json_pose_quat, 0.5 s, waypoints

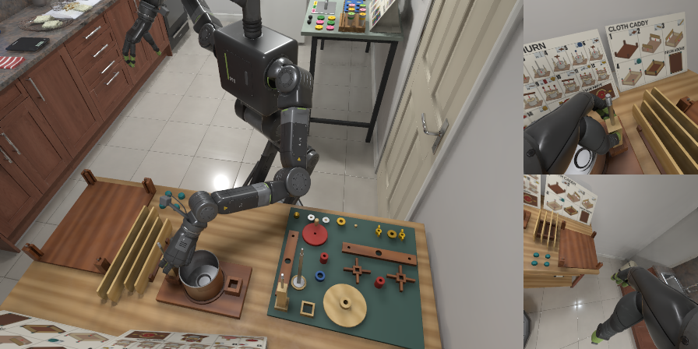R 272 -318 437, 0 0 -100, 100 0 0, 96, tips 15 -12 123, 21 106 124, 4 106 125, -13 107 122, -28 104 102. L 627 300 149, 28 -40 -87, -82 -57 1, 20, tips 15 -28 124, 23 -63 125, 7 -63 125, -10 -42 56, -22 -42 51. Base. Camera 696 861 1042, -42 -52 -74, -74 67 -4
{"right": {"position": [0.272, -0.318, 0.437], "rotation": [0.001, -0.707, -0.707, 0.000], "gripper": 0.096, "thumb": [0.015, -0.012, 0.123], "index": [0.021, 0.106, 0.124], "middle": [0.004, 0.106, 0.125], "ring": [-0.013, 0.107, 0.122], "little": [-0.028, 0.104, 0.102]}, "left": {"position": [0.627, 0.300, 0.149], "rotation": [0.119, 0.859, -0.445, 0.223], "gripper": 0.020, "thumb": [0.015, -0.028, 0.124], "index": [0.023, -0.063, 0.125], "middle": [0.007, -0.063, 0.125], "ring": [-0.010, -0.042, 0.056], "little": [-0.022, -0.042, 0.051]}, "base": [0.000, 0.000, 0.000]}

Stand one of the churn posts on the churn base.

{"left": {"position": [0.626, 0.300, 0.144], "gripper": 0.005, "thumb": [0.018, -0.052, 0.116], "index": [0.021, -0.050, 0.120], "middle": [0.006, -0.050, 0.119], "ring": [-0.010, -0.043, 0.056]}}
